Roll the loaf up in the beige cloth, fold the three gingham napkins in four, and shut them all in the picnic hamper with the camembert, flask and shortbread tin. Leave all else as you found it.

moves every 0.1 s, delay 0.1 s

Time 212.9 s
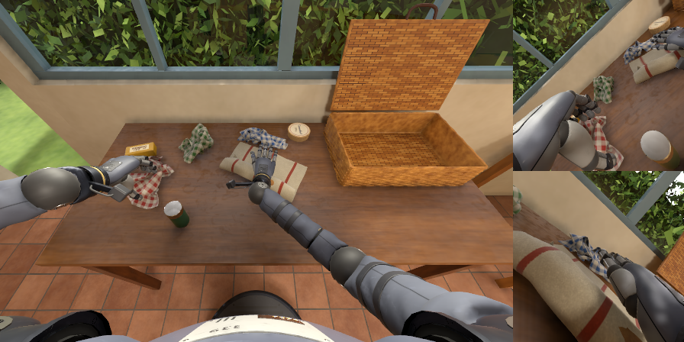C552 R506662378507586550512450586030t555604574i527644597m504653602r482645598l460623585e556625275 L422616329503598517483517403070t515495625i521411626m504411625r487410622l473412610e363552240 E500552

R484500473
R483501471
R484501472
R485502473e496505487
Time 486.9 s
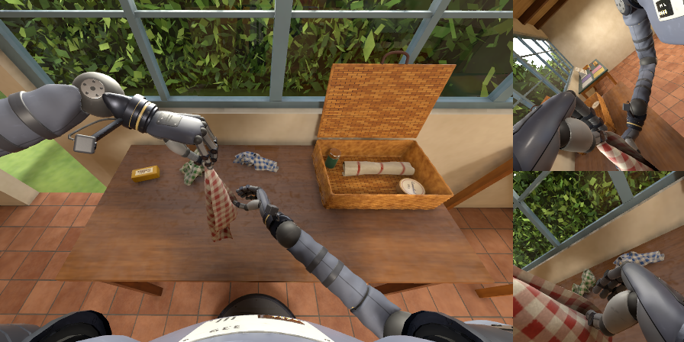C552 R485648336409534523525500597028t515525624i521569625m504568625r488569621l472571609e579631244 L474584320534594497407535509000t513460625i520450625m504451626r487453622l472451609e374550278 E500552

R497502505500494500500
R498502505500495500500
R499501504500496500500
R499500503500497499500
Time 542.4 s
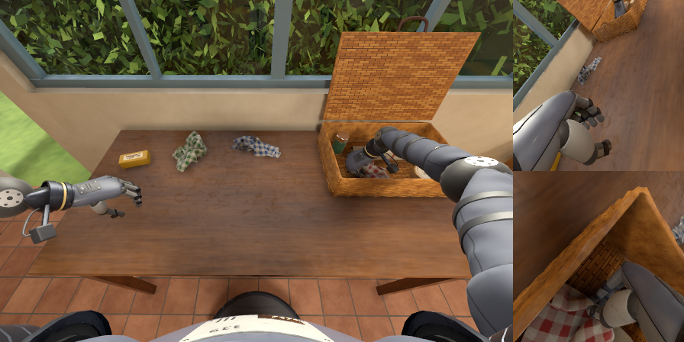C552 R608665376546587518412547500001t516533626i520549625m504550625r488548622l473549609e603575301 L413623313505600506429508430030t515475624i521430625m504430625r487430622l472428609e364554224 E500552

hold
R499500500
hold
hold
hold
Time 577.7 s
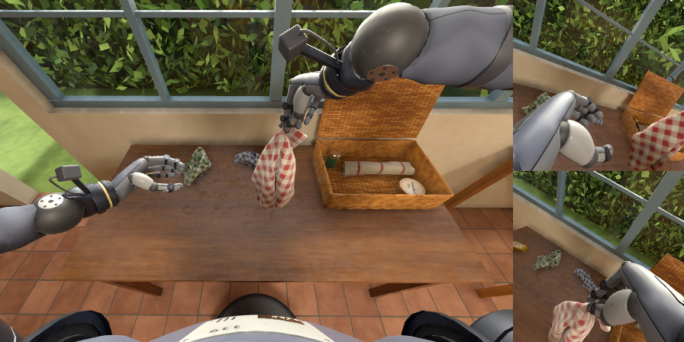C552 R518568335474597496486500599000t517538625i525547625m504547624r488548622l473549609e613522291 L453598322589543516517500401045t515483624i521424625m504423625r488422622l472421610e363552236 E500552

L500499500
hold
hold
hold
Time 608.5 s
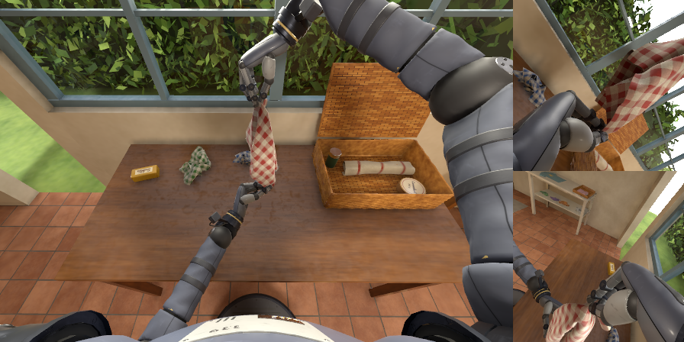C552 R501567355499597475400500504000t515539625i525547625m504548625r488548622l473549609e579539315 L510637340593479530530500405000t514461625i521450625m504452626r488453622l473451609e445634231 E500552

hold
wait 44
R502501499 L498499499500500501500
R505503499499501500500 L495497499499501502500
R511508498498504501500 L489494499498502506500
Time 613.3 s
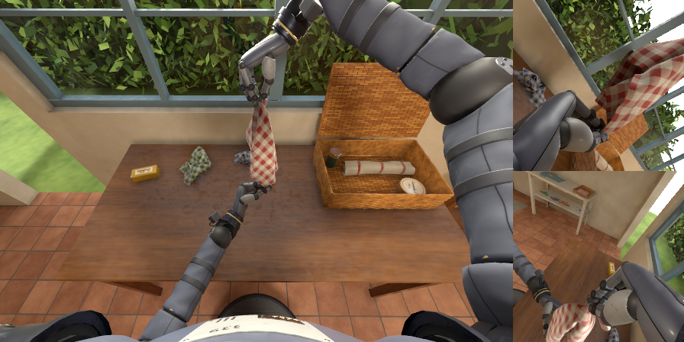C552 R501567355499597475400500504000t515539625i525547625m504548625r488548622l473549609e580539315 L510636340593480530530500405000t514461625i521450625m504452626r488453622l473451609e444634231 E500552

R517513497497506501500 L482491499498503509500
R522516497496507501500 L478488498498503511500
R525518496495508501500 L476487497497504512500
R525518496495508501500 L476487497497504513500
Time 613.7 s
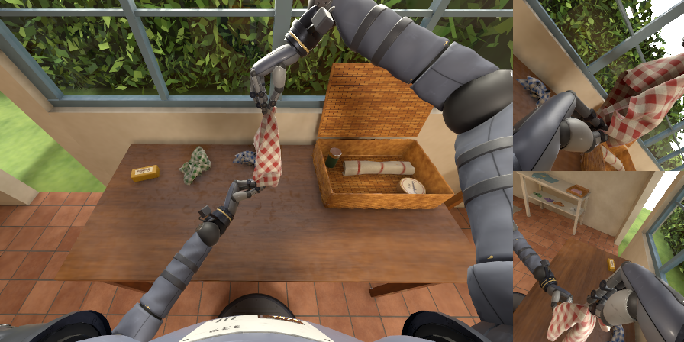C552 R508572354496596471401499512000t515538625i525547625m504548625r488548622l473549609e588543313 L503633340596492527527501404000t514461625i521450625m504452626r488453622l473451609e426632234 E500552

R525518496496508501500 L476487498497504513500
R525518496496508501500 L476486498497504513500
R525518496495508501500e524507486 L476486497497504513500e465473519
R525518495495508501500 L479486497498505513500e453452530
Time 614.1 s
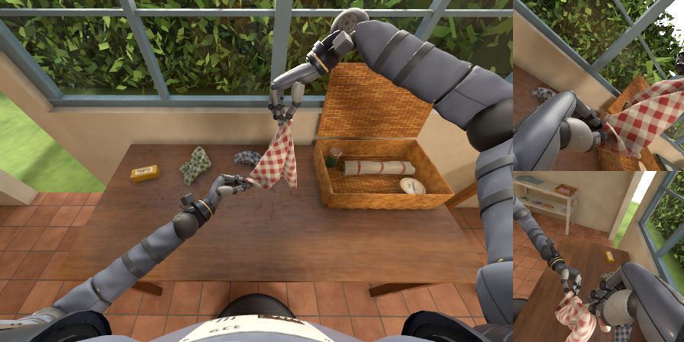C552 R518580352490593466403499524000t515538625i525547625m504548625r488548622l473549609e599549307 L493628338597512521521500402000t514461625i521450625m504452626r488453622l473451609e398618246 E500552

R524516495496508501500 L481482495498507514500e450438538
R519516496496509501500 L483479498500505513500e461440534
R514516495495510502500 L492480498501506512500e476451529
R512514495495510503500 L495477498501506513500
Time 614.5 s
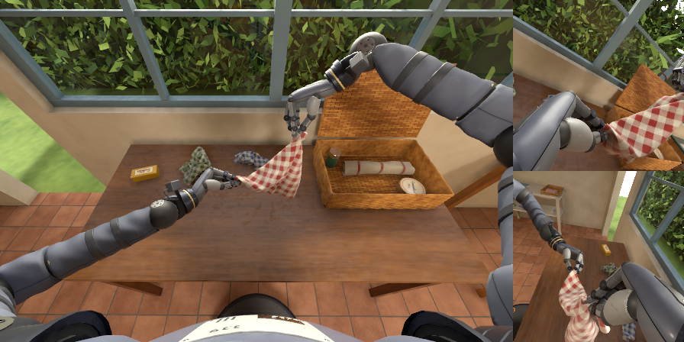C552 R527586350485591462406499534000t515538625i525547625m504548625r488548622l473549609e608552301 L486624337595528515515501401000t514461625i521450625m504453626r488453622l473451609e380598259 E500552

R510513494495510504500 L497477497501507513500
R509513494496511503500 L498477497502507512500
R509513494496511503500 L498477497502507512500
R508513494495511503500 L497477497502506512500
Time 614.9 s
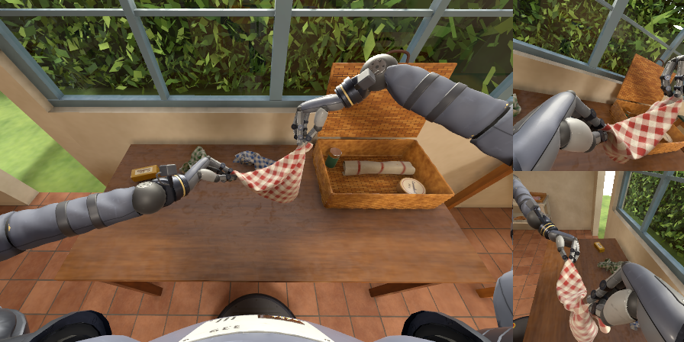C552 R532593348474587458414498551000t515538625i525547625m504548625r488548622l473549609e615556295 L483614335588547507504506400000t514460625i521450625m504453626r488453622l473451609e374578269 E500552

R508513495495511504500 L497477498502506512500
R509513495496511504500 L498477498502507512500
R509513494496511503500 L498477497502507513500
R509513494495511503500 L498477497502506513500
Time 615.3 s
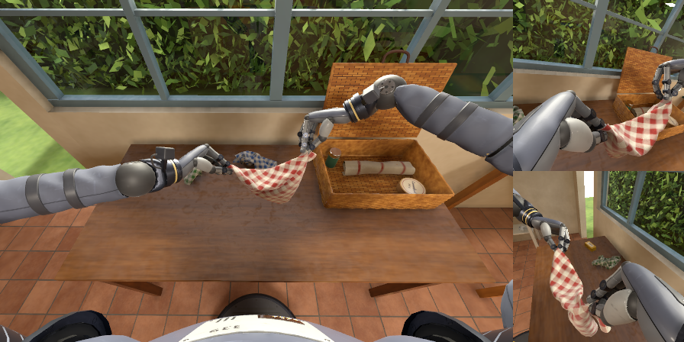C552 R535598345462582457423498564000t515538625i525547625m504548625r488548622l473549609e621559289 L482605334579561500494508401000t514460625i521450625m504453625r488453622l473451609e373561274 E500552

R508514494495511504500e506503492 L499478497502506512500e503463507
R505514494496511504500e510504485 L500480497502507512500
R502515494497511504500 L501482499504507512500
R498516495497511505500 L504485499505507511500
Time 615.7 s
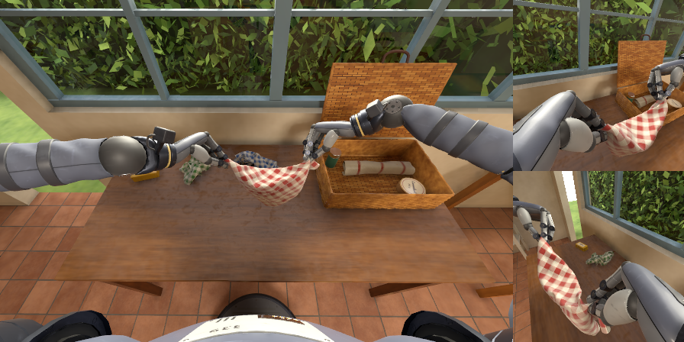C552 R538604343451577459435499576000t515538625i525547625m504548625r488548622l473549609e626561282 L481596333566575496483509402000t514460625i521450625m504453625r488453622l473451609e374546277 E500552

R494517495497511506500 L506487499506507510500
R493518495497511506500 L505488500507506510500
R492517495497510506500 L505488500507506510500
R493517495497510506500 L506488499507507510500
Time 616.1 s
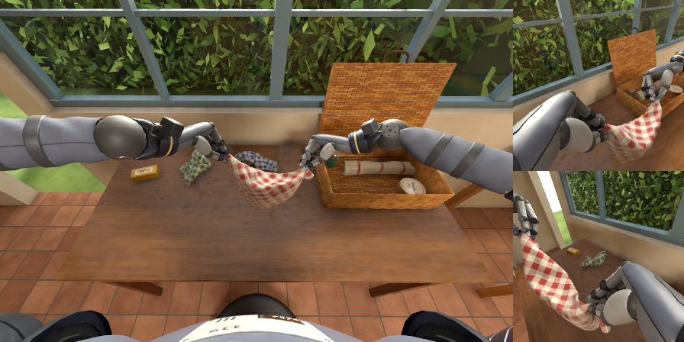C552 R535611341439571465448498586000t515538625i525547625m504548625r488548622l473549609e628564278 L482591333553585497472514405000t514460625i521450625m504453625r488453622l473451609e376538279 E500552

R493518495497511505500 L506488499507507510500
R493518495497511505500 L506488499507506510500
R493517495498510506500 L506489499506506510500
R493516495498509506500 L505490500506506509500
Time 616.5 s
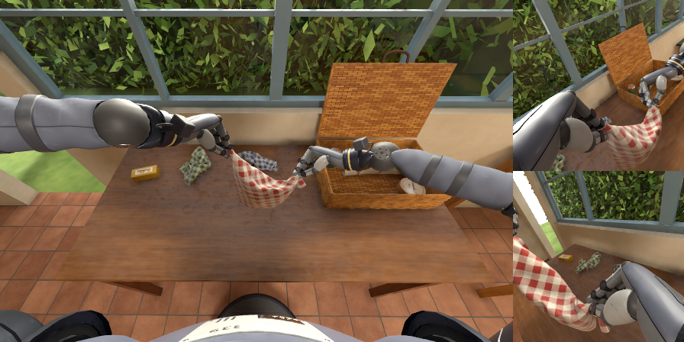C552 R532618340430565471460499592000t515538625i525547625m504548625r488548622l473549609e629568275 L483587332541591501462518409000t514460625i521450625m504453625r488453622l473451609e380531282 E500552

R494515495498509505500 L505491500506506508500
R495510497498506503500 L503494500504504505500
R497505498499503501500 L501496500502502503500
hold
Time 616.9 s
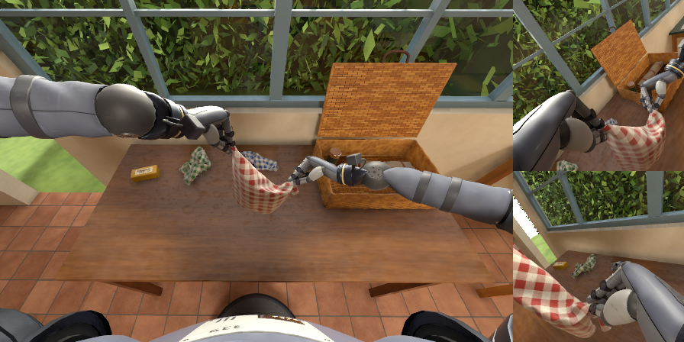C552 R529624338421558479474499596000t515538625i525547625m504548625r488548622l473549609e629571273 L485583333529595506451521415000t514460625i521450625m504453625r488453622l473451609e384525284 E500552

hold
hold
hold
hold
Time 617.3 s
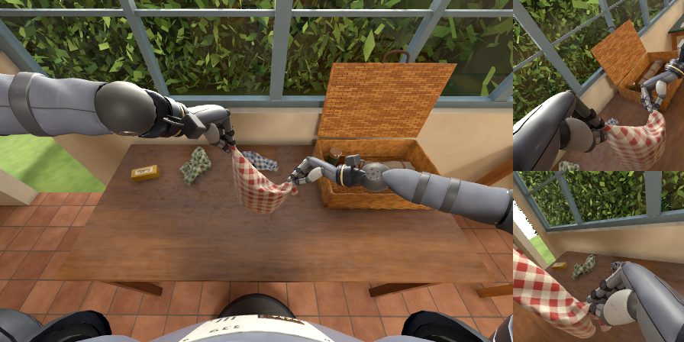C552 R529625338421558480475499597000t515538625i525547625m504548625r488548622l473549609e629571274 L485582333528596507450520416000t514460625i521450625m504453625r488453622l473451609e384525284 E500552

hold
Rt502519492i495492496m501497498r500501500l499501500
R500501499t501506497i496503500m500507500r499508500l499505500
R501502498500501501500t501490499i498516501m500515500r499518500l498519501
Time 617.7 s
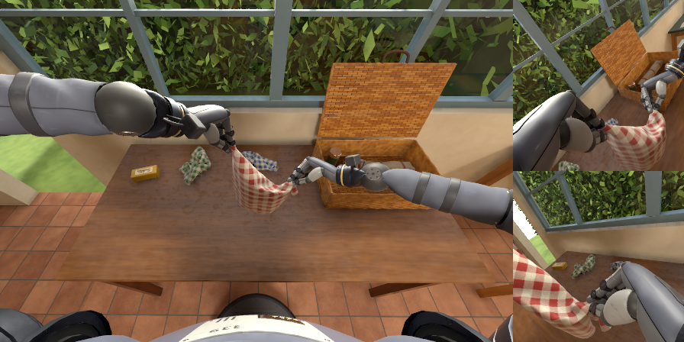C552 R529625338421558480475499597000t514539624i524547625m504548625r488548622l473549609e629571274 L485582333528596507451520416000t514460625i521450625m504453625r488453622l473451609e384525284 E500552

R501502498t502483500i499517500m500518500r500523501l500521500
R501502497500502501500t501481501i499520500m500514500r501514500l501515500
R501503497500502501500t500490501i499512500m500510501r501508499l501508499
R502503496500502501500l501504499
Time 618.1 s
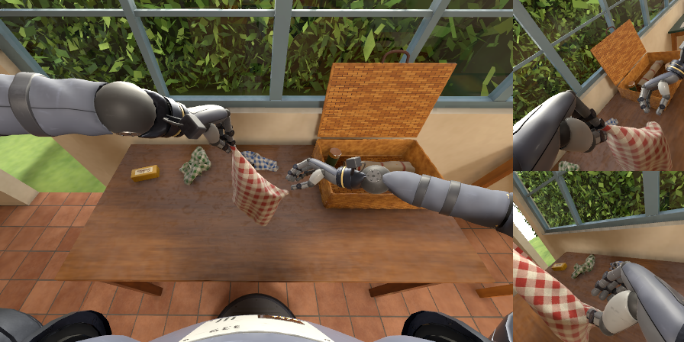C552 R529626337420557481476499597027t515525624i521566625m504567625r487570622l472570610e629572272 L485582333528596507451520416000t513460625i521450625m504453625r488453622l473451609e384525284 E500552

R502503496499502501500
R502504496499502502500
R503506496500503502500l500501500
R505511493500505503500
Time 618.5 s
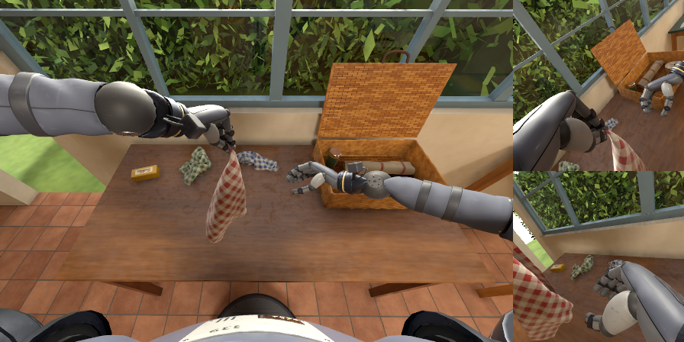C552 R530627335418555483479500598036t515521624i521572625m504571626r488572621l473574609e630573270 L485582333528596507451520416000t513460625i521450625m504453625r488453622l473451609e384525284 E500552

R506515491500507504500
R507518490500509505500
R508518489500509506500
R508519489500509506500
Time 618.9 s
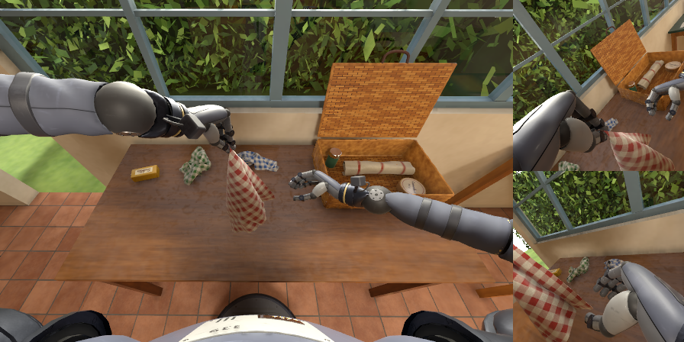C552 R532633333414550491489499599036t515521625i521572625m504572626r488572621l473574609e631581262 L485582333528596507451520416000t513460625i521450625m504453625r488453622l473451609e384525284 E500552

R508520489500509505500
R507520489500509505500
R507519489500509505500
R507518490499509505500
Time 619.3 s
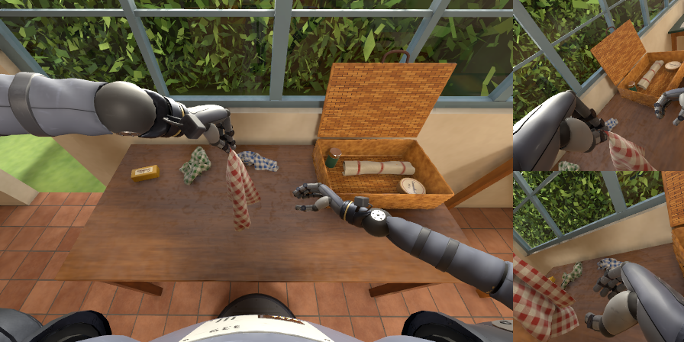C552 R535641329410543503502498600036t515521625i521572625m504572626r488572621l473574609e628595246 L485582333528596507450520416000t513460625i521450625m504453625r488453622l473451609e384525284 E500552

R507516491499508504500 L500500499
R505511494500505503500
R502506497500503502500
R500502499
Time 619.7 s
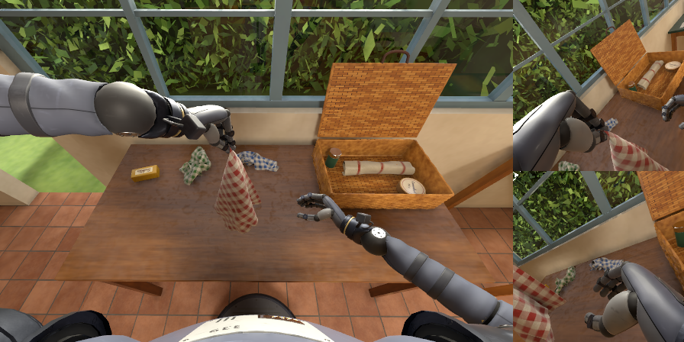C552 R539647325408538513514499599036t515521625i521572625m504572626r488572621l473574609e621604233 L485582332528596507451520416000t513460625i521450625m504453625r488453622l473451609e384525285 E500552

R500501500
hold
hold
hold
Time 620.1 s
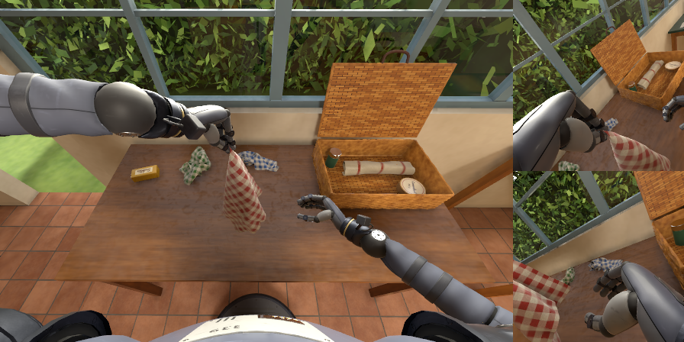C552 R539648325408537514515500599036t515521625i521572625m504572626r488572621l473574609e620606231 L485582332528596507451520416000t513460625i521450625m504453625r488453622l473451609e384525284 E500552

hold
hold
hold
hold
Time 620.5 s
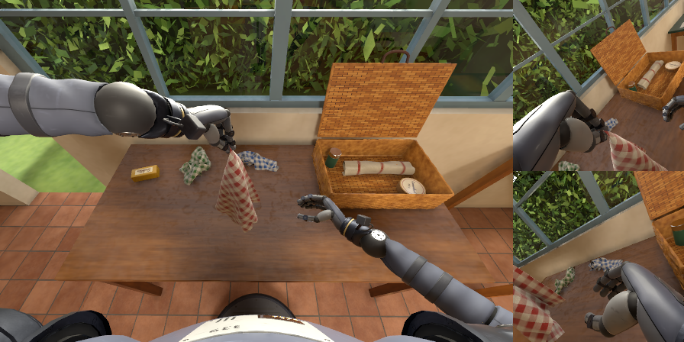C552 R539648325408537514515500599036t515521625i521572625m504572626r488572621l473574609e620605231 L485582332528596507451520416000t513460625i521450625m504453625r488453622l473451609e384525284 E500552

hold
hold
hold
hold
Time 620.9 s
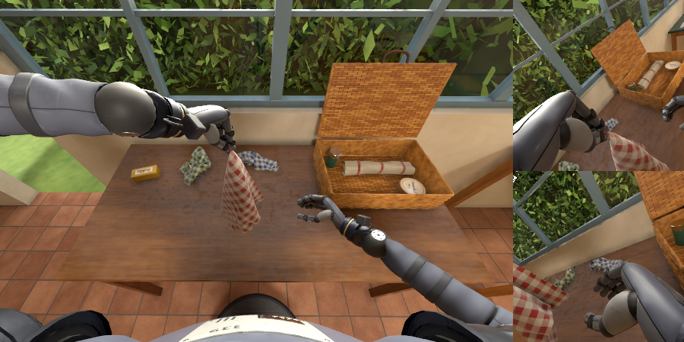C552 R539648325408537514515500599036t515521625i521572625m504572626r488572621l473574609e620605231 L485582332528596507451520416000t513460625i521450625m504453625r488453622l473451609e384525284 E500552

hold
hold
hold
hold
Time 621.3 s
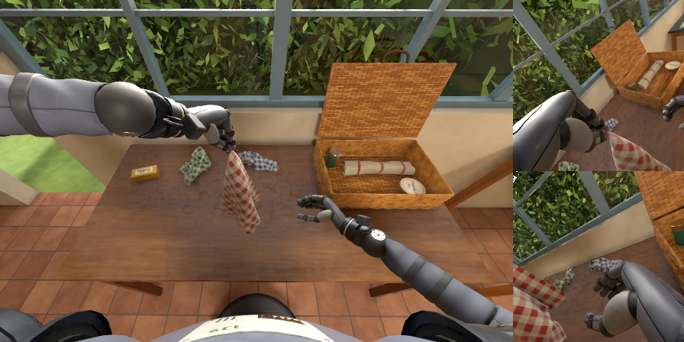C552 R539648325408537514515500599036t515521625i521572625m504572626r488572621l473574609e620605231 L485582332528596507451520416000t513460625i521450625m504453625r488453622l473451609e384525284 E500552

hold
hold
hold
hold
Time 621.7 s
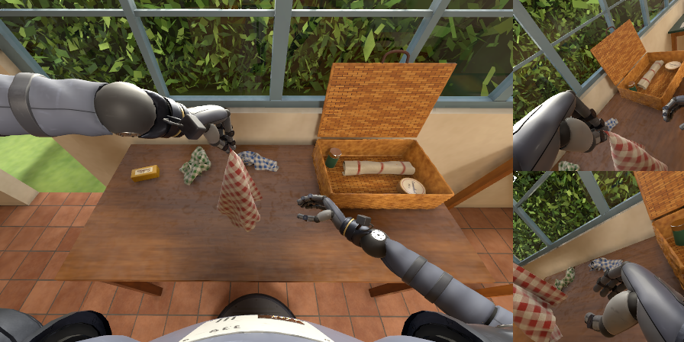C552 R539648325408537514515500599036t515521625i521572625m504572626r488572621l473574609e620605231 L485582332528596507451520416000t513460625i521450625m504453625r488453622l473451609e384525284 E500552

hold
hold
R499500501500499500500
R497500503500498500500
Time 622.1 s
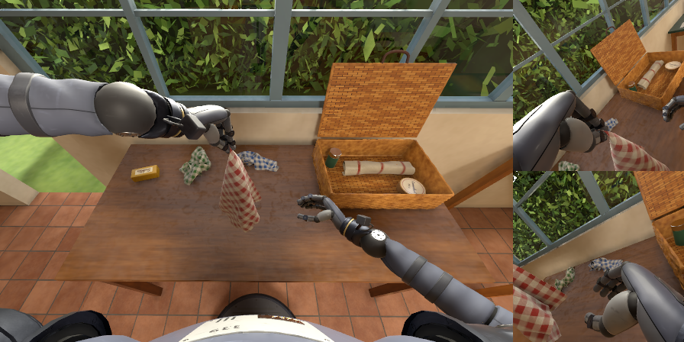C552 R539648325408537514515500599036t515521625i521572625m504572626r488572621l473574609e620605231 L485582332528596507451520416000t513460625i521450625m504453625r488453622l473451609e384525284 E500552

R493499507500494501500
R488500512500490501500e499502525
R485500516500488502500e497503532
R484499517499487502500e494504532
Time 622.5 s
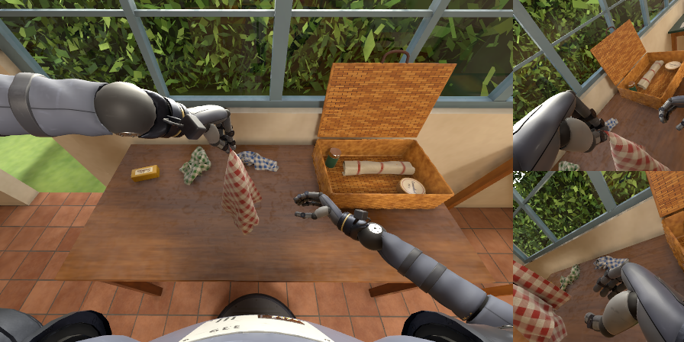C552 R535647328407536506506500600036t515521625i521572625m504572626r488572621l473574609e620606238 L485582332528596507451520416000t513460625i521450625m504453625r488453622l473451609e384525285 E500552

R483499516499487502500e490506531
R483500516500487502500e487506531
R483500516500487502500e484507532
R483499517500487502500
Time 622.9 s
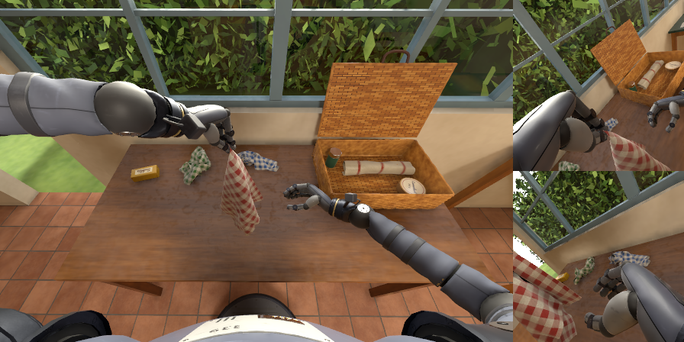C552 R528647334406533487486500599036t515521625i521572625m504572626r488572621l473574609e615609251 L485582332528596507451520416000t513460625i521450625m504453625r488453622l473451609e384525284 E500552

R483500517499487501500
R483500517500487501500
R483500516500487502500
R483500514500488502500
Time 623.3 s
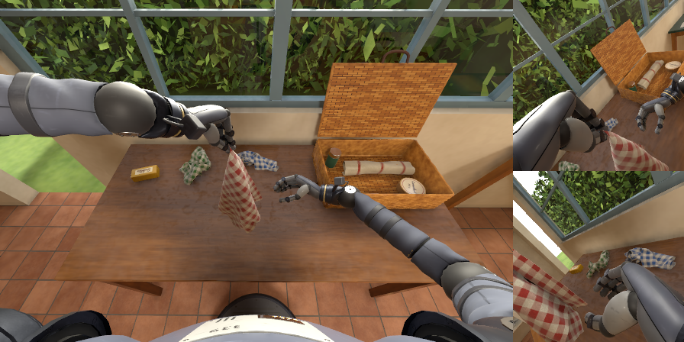C552 R522647340409530471469500595036t515521625i521572625m504572626r488572621l473574609e607612265 L485582332528596507451520416000t513460625i521450625m504453625r488453622l473451609e384525284 E500552

R484500509500491501500
R486501504500495500500
R488503498500498500500
R489503495500499500500
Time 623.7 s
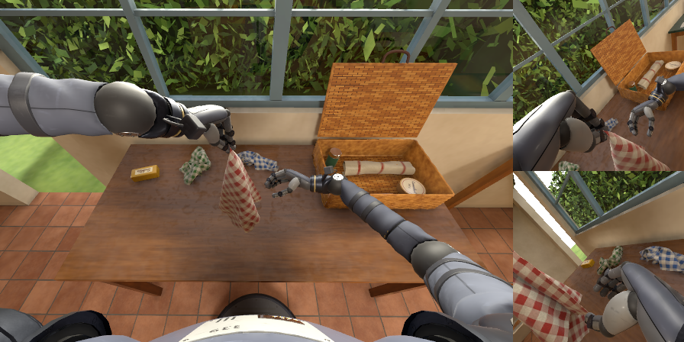C552 R515647344414528457455499589036t515521625i521572625m504572626r488572621l473574609e598613275 L485582332528596507451520416000t513460625i521450625m504453625r488453622l473451609e384525284 E500552

R489503494
R488503494
R488504494
R489504494
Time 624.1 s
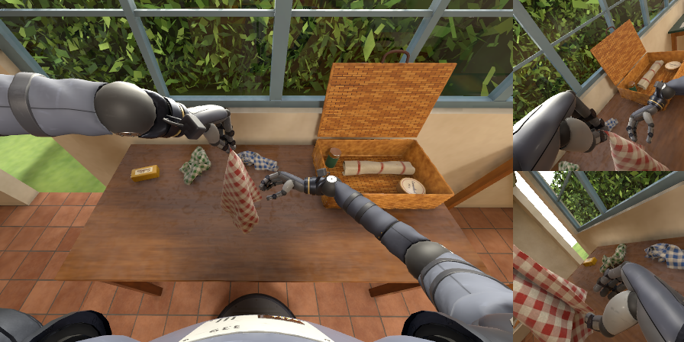C552 R509649342415528456453499589036t515521625i521572625m504572626r488572621l473574609e596614275 L485582332528596507451520416000t513460625i521450625m504453625r488453622l473451609e384525284 E500552

R490504494
R491503495
R494502496
R497501498
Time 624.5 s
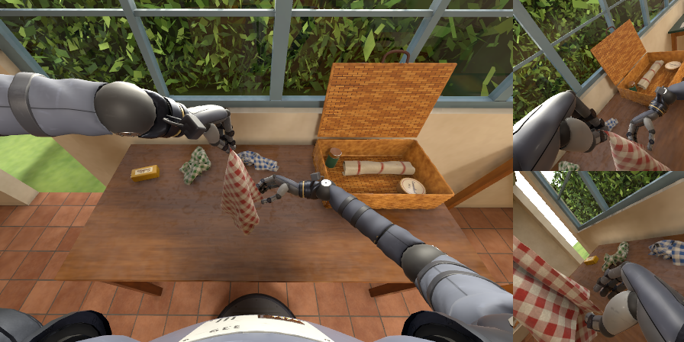C552 R505650340415528456454499589036t515521625i521572625m504572626r488572621l473574609e594616274 L485582332528596507451520416000t513460625i521450625m504453625r488453622l473451609e384525284 E500552

hold
R499500500
hold
hold
